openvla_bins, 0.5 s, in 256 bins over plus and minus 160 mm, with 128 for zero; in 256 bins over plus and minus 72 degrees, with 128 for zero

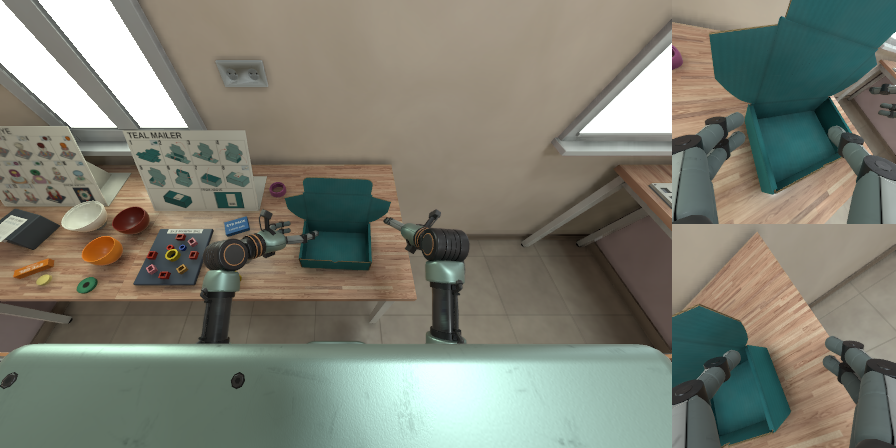R 206 23 697, -8 -9 99, 83 54 11, 92, tips 0 -57 146, 12 52 147, -12 51 147. L -113 20 679, 54 -21 81, 84 17 -52, 92, tips 0 58 146, 12 -51 147, -12 -51 147. Base. Head 0 57. Camera 738, 0 -54 -84

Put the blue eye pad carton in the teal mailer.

188 127 103 98 155 179 153 128 134 128 128 121 128 128 123 128 128 128 127 128 128 128 115 128 117 128 128 140 128 128 140 128 128 128 128 128 128
